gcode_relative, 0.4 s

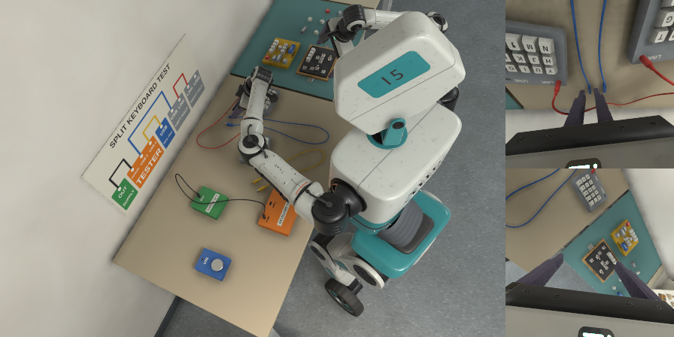R 488 -261 980, 41 -2 -91, 81 -45 37, 128. L 669 77 839, 44 30 -85, -57 82 0, 21. Base. Camera -163 544 2017, 43 -25 -87, -69 -71 -14

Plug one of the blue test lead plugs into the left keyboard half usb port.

T2 G91 G1 X8.6 Y4.9 Z-18.8 A0.0 B0.0 C-0.5 S21.3
